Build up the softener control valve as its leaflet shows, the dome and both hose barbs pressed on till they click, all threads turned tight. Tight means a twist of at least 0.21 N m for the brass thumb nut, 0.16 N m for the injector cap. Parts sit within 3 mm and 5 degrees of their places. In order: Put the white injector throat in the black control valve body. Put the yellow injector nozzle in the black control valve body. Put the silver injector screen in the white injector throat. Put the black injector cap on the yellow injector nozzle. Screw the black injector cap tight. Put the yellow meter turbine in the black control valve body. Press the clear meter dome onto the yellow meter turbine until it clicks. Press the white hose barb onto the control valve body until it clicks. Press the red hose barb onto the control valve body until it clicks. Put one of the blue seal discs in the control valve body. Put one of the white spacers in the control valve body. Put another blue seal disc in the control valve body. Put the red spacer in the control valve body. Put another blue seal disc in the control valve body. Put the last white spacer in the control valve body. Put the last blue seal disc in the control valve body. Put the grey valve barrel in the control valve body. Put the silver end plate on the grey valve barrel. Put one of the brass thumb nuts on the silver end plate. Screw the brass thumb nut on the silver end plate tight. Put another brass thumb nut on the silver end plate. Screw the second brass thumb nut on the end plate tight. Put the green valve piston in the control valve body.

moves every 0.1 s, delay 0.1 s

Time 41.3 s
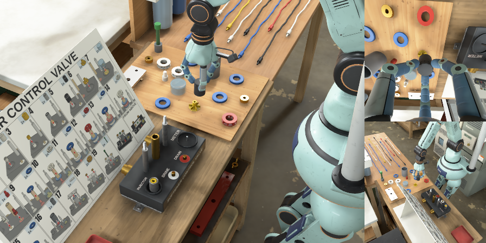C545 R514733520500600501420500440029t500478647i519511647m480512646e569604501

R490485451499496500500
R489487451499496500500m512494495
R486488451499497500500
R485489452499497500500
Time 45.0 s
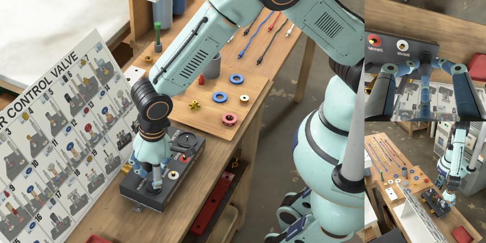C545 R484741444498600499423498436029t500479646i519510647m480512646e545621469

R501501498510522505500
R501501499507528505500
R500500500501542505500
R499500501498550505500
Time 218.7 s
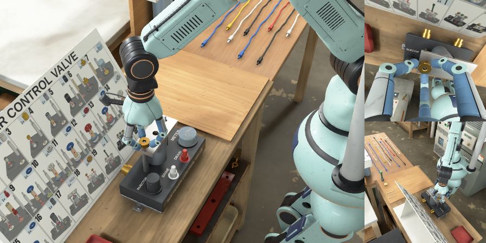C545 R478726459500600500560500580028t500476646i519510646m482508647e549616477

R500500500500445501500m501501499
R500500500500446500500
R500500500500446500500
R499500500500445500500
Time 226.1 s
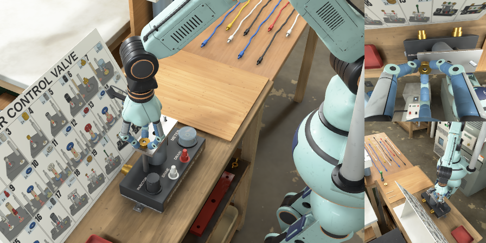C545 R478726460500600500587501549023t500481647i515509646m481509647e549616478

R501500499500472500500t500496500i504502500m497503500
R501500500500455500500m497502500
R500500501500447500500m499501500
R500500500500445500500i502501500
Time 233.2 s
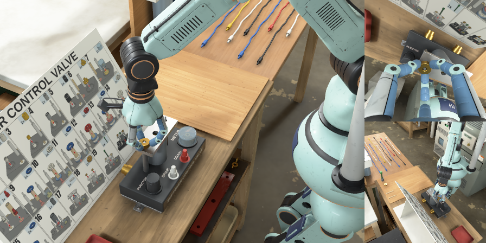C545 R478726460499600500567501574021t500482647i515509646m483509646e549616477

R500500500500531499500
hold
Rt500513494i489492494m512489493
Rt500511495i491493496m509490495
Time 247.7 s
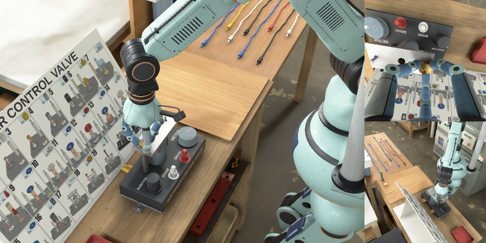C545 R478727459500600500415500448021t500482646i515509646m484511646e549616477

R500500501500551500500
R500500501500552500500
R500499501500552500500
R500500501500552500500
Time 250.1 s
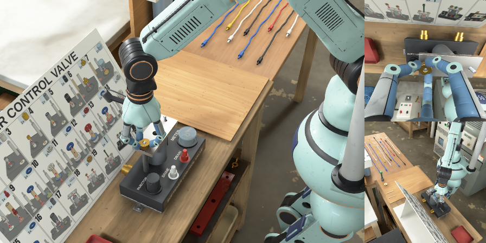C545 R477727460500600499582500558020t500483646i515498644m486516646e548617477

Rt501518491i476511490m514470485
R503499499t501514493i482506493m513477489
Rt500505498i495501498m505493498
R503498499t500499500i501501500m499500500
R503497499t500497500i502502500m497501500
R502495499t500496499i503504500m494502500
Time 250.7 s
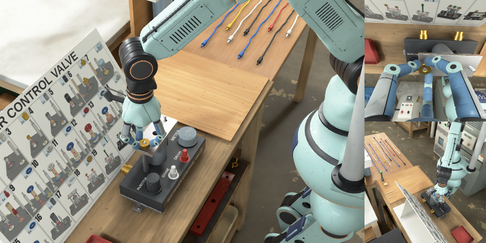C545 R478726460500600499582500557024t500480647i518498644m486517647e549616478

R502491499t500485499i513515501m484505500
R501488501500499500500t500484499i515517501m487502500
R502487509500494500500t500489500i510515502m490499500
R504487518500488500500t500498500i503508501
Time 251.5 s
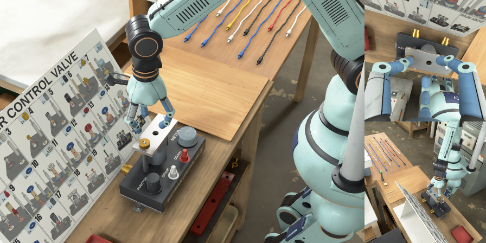C545 R481719471500600500566500575052t500466646i529516646m471517647e554612482

R505501528500482500500
R505501528500482500500
R504502528500481500500
R503503528501481500500
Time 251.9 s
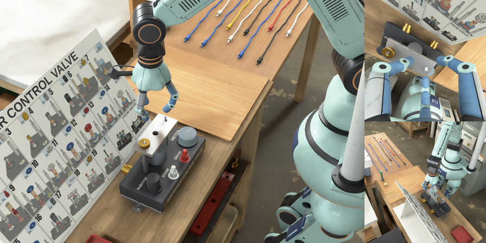C545 R483719483500600499542501591051t500467646i529516646m471517647e556610487

R503503528501482500500
R504503528500482500500
R503504527500482500500
R502504527501482500500
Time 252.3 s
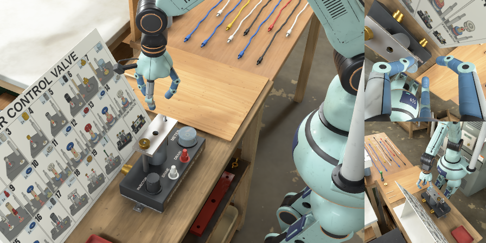C545 R484720495500600499516501599051t500467646i529516646m471517647e557610492

R502504527501482500500
R502505528500481500500
R501505528500482500500
R501505528500482500500
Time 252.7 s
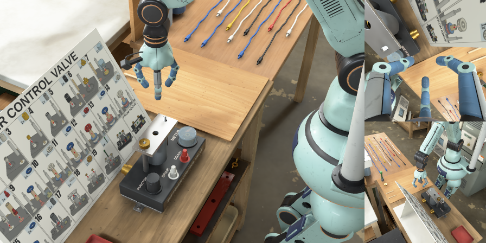C545 R485722507500600499488501599051t500467646i529516646m471517647e556611496

R501505527501482500500
R500505527501482500500
R499506528500481500500
R499506528500482500500
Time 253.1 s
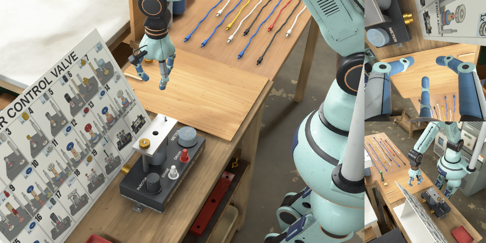C545 R485725521500600499458501591051t500467646i529516646m471517647e554613503

R499506528501482500500
R499506527501482501500
R499507527500482500500
R498507527500482500500
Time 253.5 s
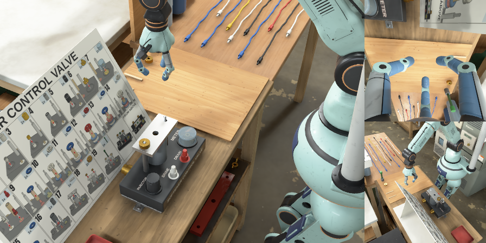C545 R485727531500600500438500578051t500467646i529516646m471517647e553615507

R498508528500481500500
R497507528501482500500
R497507527501482500500
R497508527500482501500
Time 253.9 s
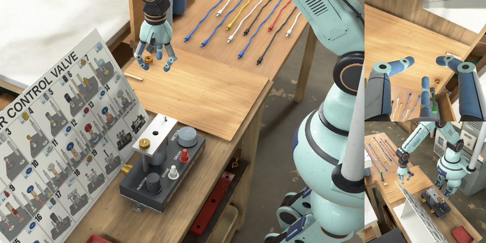C545 R483731545500600500417500555051t500467646i529516646m471517647e549621514

R497509527500482501500
R496508527501482500500
R495508527501482500500
R495509527500482500500
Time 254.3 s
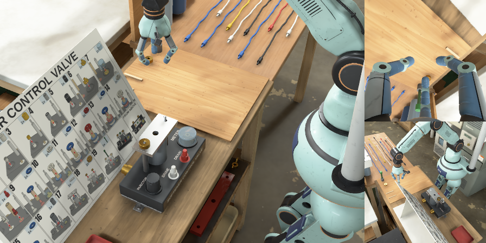C545 R482734555500600500406500533051t500467646i529516646m471517647e547625519

R495510528500482500500
R495511528501482501500
R494511527501482501500
R494511527500481500500
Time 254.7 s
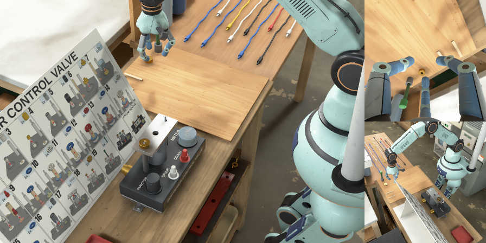C545 R480739567500600500400500507051t500467646i529516646m471517647e544632526

R494513528500481500500
R493515528501482500500
R492517527501482500500
R492518525500483501500
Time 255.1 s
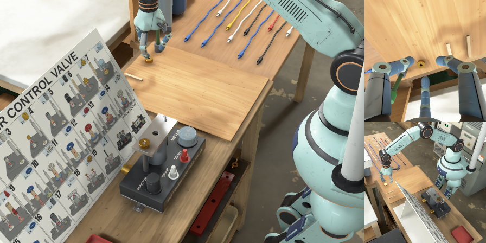C545 R476745581501600500403500475051t500467646i529516646m471517647e540646534

R494520521500487501500
R496519514501491501500
R498512506
hold
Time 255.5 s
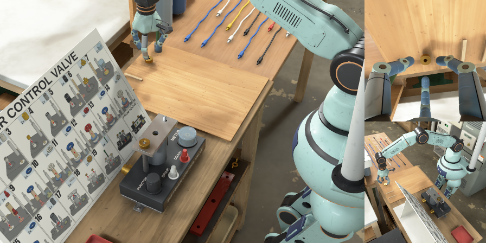C545 R474752587500600500408500462051t500467646i529516646m471517647e538655538

R500500500500500500500
hold
hold
R500506498t500504500i496498500m504497500
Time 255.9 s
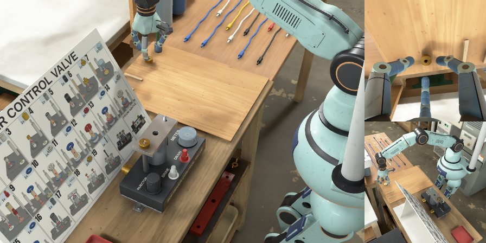C545 R474753587500600500408500461051t500467646i529516646m471517647e538656539

R501512497
R501514498t500504500i496498500m504497500
R500512499t500504500i496498500m504497500
R500510499500499500500t500504500i496498500m504497500
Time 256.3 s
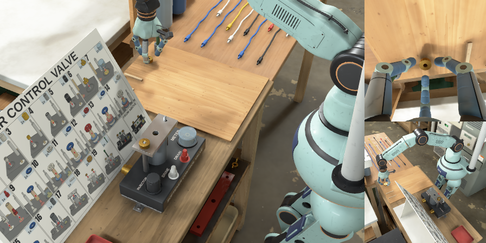C545 R474758586500600500408500461042t500471646i525514646m475514647e537658539

R500507500t500504500i496498500m504498500
Rt500504500i496498500m505498500
R500501500t500504500i496498500m505498500
Rt500504500i496498500m504497500
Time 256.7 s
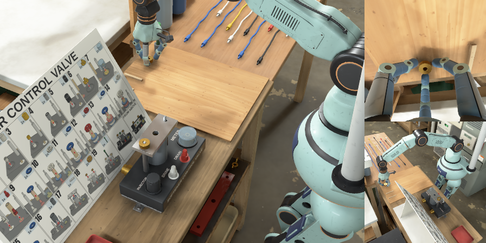C545 R474760586500600500408500461032t500476646i521512646m480512647e537659539

Rt500504500i496498500m504497500
Rt500504500i496498500m505497500
Rt500504500i496498500m502499499
Rt500501500i499500500m502499499
Rt500505498i494496497m508495496
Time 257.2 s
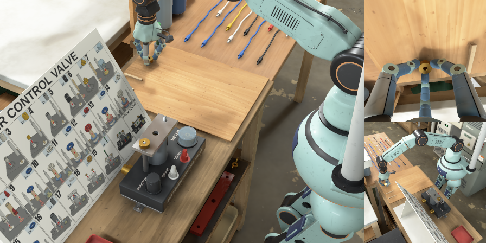C545 R474760586500600500408500461024t500480647i517510647m483510647e537659539

Rt500509496i488493494m514492493
Ri489493494
Rm512493494
hold
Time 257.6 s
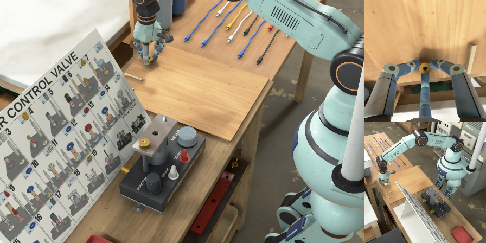C545 R474760586500600500408500461022t500480646i517509646m484509646e537659539

hold
R500496500
R500491500
R500486500
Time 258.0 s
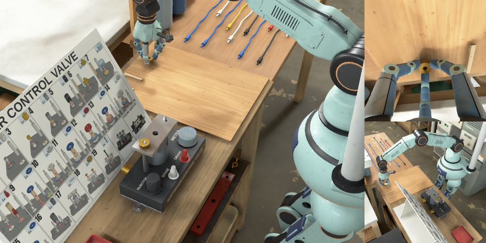C545 R474758586500600500408500461022t500480646i517509646m484509646e537658539

R501482499
R502478490500497500500
R503474479500494500500
R505473467500491500500
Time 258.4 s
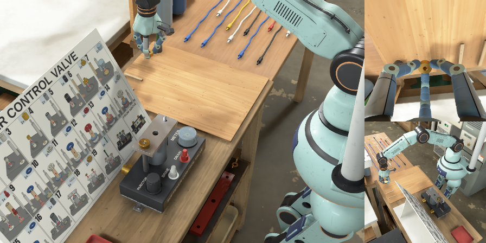C545 R475750583500600500409500458022t500480646i517509646m484509646e538653537

R506474459500488500500t500510496i487494494m512493494
R507477454500487499500t500509496i488494494
R507478453500486499500t500510495i487493493m513492493
R507479453500486500500t500511494i485492492m515491492
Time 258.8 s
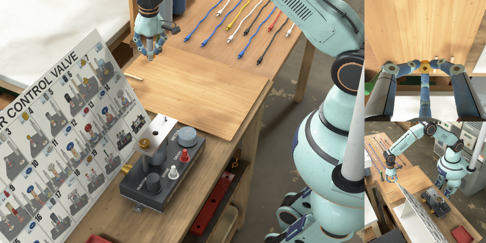C545 R478739563499600501420500440022t500481646i516509646m484509646e543632524

R507481452499486500500t500512494i484491491
R507482451499486499500
R507482452499486499500m516491491
R507483451499486499500
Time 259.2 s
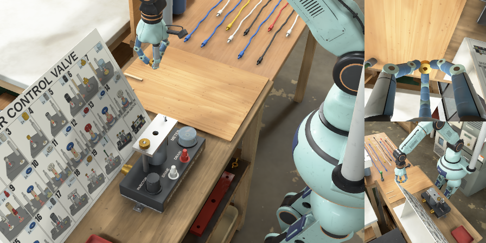C545 R481731542499600501434500425021t500481646i516510646m484509646e549621513

R507484451500486499500
R507485451500486500500
R507485451499486500500t500509496i487492493m513493493
R507486451499486499500t500511495i486491492m515492492
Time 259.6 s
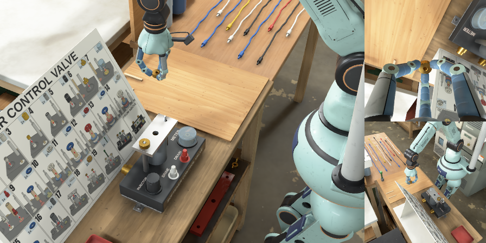C545 R485724520499600501451500413021t500481646i516510646m484509646e555613502

R507486450499485499500i485491492m516491492
R507488451499485500500
R507490451499485500500
R507493451500486500500
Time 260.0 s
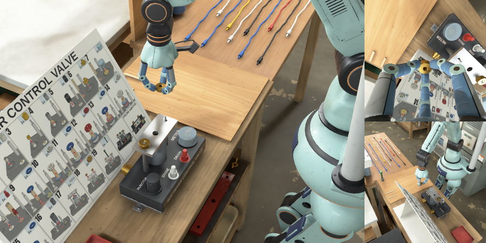C545 R487719501499600500470500405021t500481646i516509646m484509646e559609495

R506496454500487500500
R505503465499490499500t500510496i487492493m513493493
R503507479499494499500t500511495i486491492m515492492
R501506490499497500500t500510496i487492493m513493493
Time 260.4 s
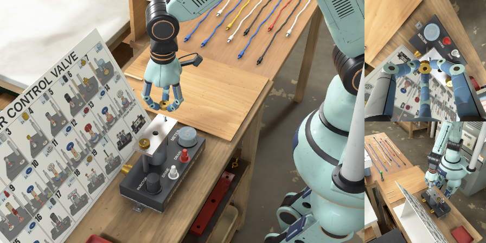C545 R490719484500600501486501401022t500481646i516509646m484509647e562607489

Rt500508497i490494495m511494495
hold
hold
hold
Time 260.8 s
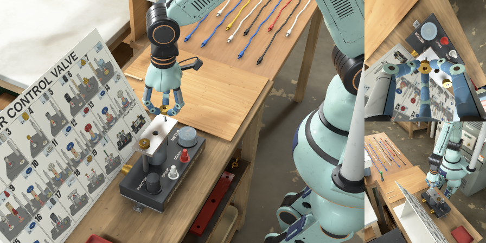C545 R490720482500600500488500401022t500480646i516509646m484509647e561607488

R500502500
R500504499
R500505499
R500505500
R500506500
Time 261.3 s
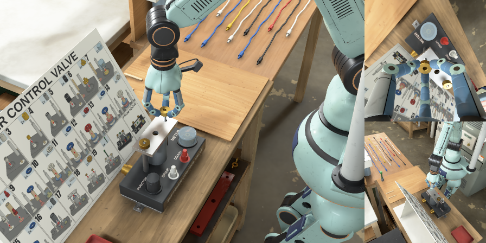C545 R490722482500600500488500401022t500480646i516509646m484509647e560608488

R500506500
hold
hold
hold
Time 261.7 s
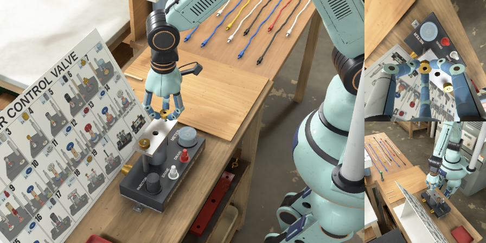C545 R490724482500600500488500401022t500480646i516509646m484509647e559608488

R501503500
R501506500500504500500
R500505500500522499500
R500502500500541499500t500510496i488493494m513493494
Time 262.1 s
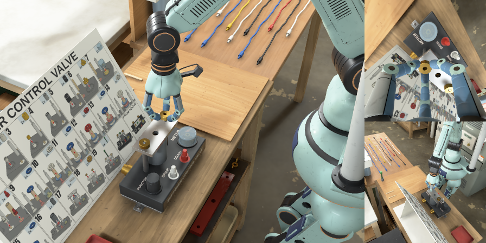C545 R490725482500600500474500403022t500481646i516509646m484509647e558609488

R500500500500550500500t500511495i487492493m515492492
R501500500500552500500t500512494i485491491m516491491
R501500500500551500500
R501500500500552500500
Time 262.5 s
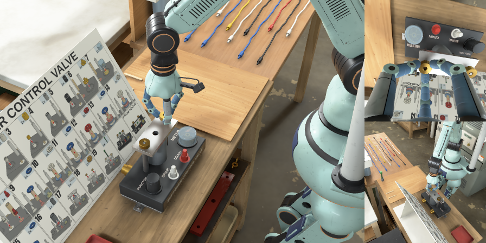C545 R490726482500600500420500440021t500481646i516509646m484509647e558609488

R500499500500552500500
R500499500500552500500
R500500500500552500500
R500499500500551500500
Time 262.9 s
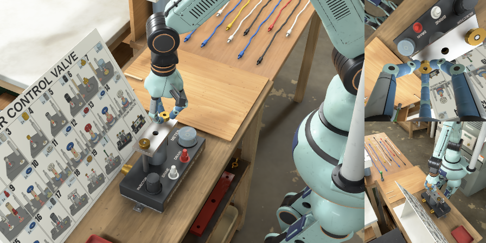C545 R490726483500600500401500514021t500481646i516509646m484509647e558609488

R500499500500551500500
R500500500500551500500
R500499500500552500500
R500499500500552500500
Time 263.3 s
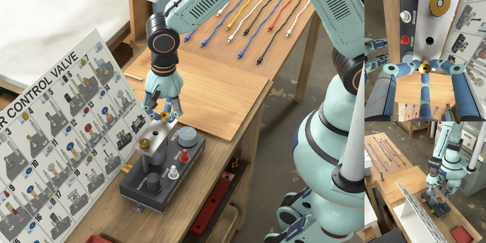C545 R490726483500600500438500579021t500481646i517509646m485509646e558609488

R500500500500552500500
R500499500500552500500i484492492
R500499500500551500500
R500500500500551500500
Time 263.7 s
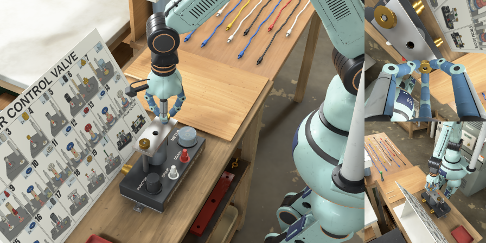C545 R490726482501600500521500598021t500481646i516509646m484509646e558609488

R500500500500552500500
R500499501501552500500
R500499501501552500500
R500500500500548500500
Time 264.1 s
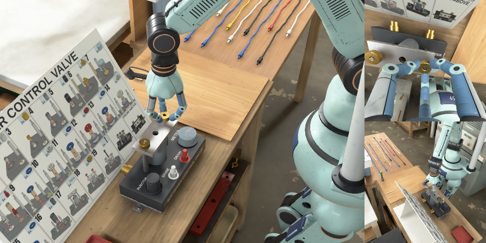C545 R491726482500600500584499555021t500480646i516509646m484508647e558609488

R500499501500530500500
R500499501500511500500
hold
hold
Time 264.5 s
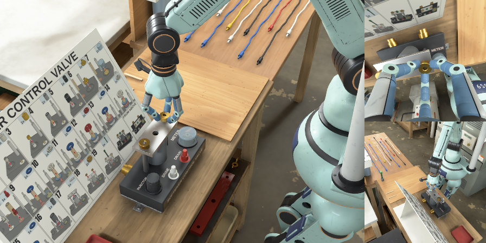C545 R490726482500600500595500530021t500481646i516509646m484508647e558609488

R500500501500497500500t500506497i492496496m508495496
R500500501500494500500t500501500i499500500m501500500
R500499501500491500500t500498500i502501500m498501500
R499499501500487500500t500497500i503501500m498502500
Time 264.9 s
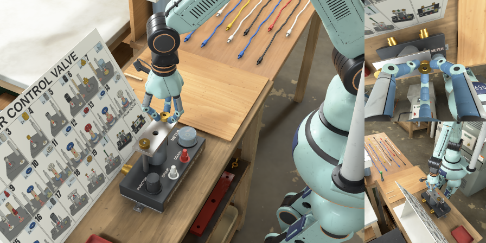C545 R490726482500600500594500535024t500480646i516510646m483509647e558609488

R499499500500472500500
R500499500500455500500
R500500500500447500500t500501500
R500500500500446500500t500500501i502501500m498501500
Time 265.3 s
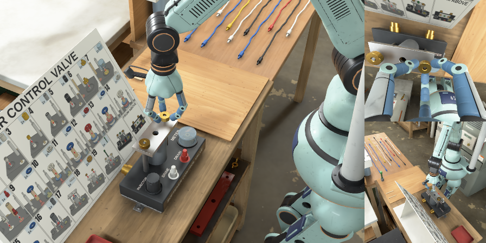C545 R490725483500600500565500576028t500477646i519510646m481510647e558609488

R500500500499445500500m498502500
R500500500499445501500t500498501
R500500500500445501500t500499500
R500500500500446500500t500499500i501501501
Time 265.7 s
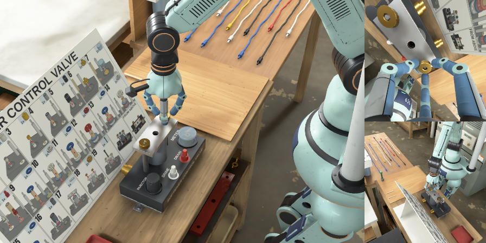C545 R490725483500600500489500599031t500477647i520511646m479512647e558609488

R500500500500445500500
R500500500500446500500
R500500500500446500500
R500500500500445500500
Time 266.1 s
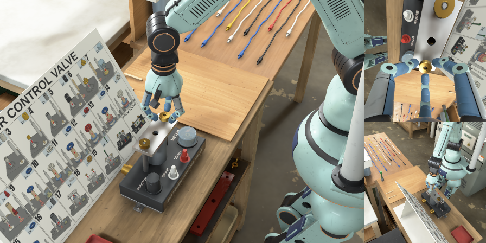C545 R490725482500600500414500551033t500476647i521512647m479512647e558609488

R500500500500445500500
R500500500500445500500
R500500500500446500500
R500500500500446500500
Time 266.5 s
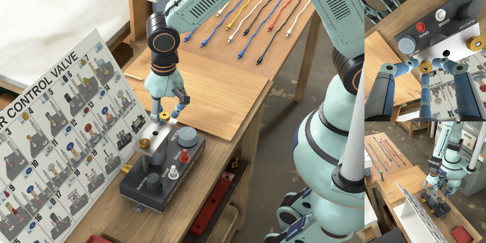C545 R490725482500600500402500482033t500476647i521512647m479512647e558609488

R500500500500446500500
R500500500500446500500
R500500500500445500500
R500500500500445500500
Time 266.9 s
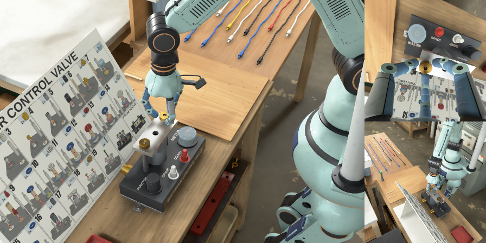C545 R490725483500600500445500416033t500476647i521512647m479512647e558609488

R500500500500445500500
R500500500500446500500
R500500500500445500500
R500500500500446500500
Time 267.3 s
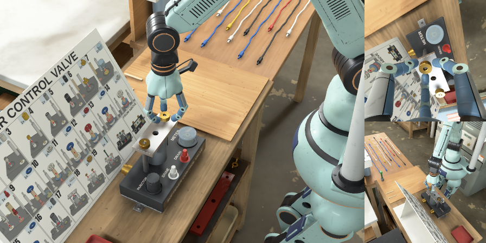C545 R490725483500600500524500403033t500476647i521512647m479512647e558609488

R500500500500446500500
R500500500499446501500
R500500500499445501500
R500500500500450500500
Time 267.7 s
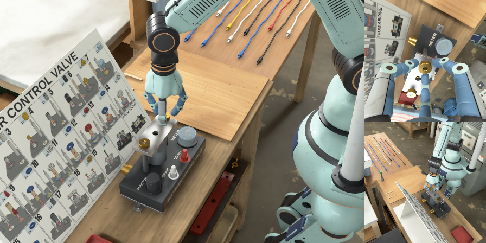C545 R490725482500600499592500461033t500476647i521512647m479512647e558609488

R500500500501468500500
R500500500500488500500
hold
hold
